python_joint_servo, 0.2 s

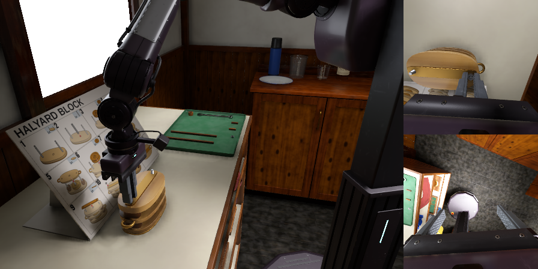R joints 137 34 -123 108 -75 34 157, 457 -165 1242, 0 0 -100, 0 -100 0, 110. L joints 8 101 -138 75 44 22 -17, -124 678 963, 0 0 -100, -90 44 0, 12. Torso joints 881. Base. Camera -689 613 1371, 89 -16 -42, -18 -98 0
right.servo_j([2.388, 0.602, -2.146, 1.879, -1.316, 0.601, 2.732])
right.gripper.move(0.110)
left.servo_j([0.134, 1.771, -2.417, 1.311, 0.766, 0.391, -0.303])
left.gripper.move(0.012)
torso.move(0.881)
base.move(0.000, 0.000, 0.000)

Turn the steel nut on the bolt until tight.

right.servo_j([2.389, 0.603, -2.146, 1.880, -1.317, 0.601, 2.733])
left.servo_j([0.028, 1.731, -2.377, 1.286, 0.843, 0.362, -0.728])
left.gripper.move(0.000)
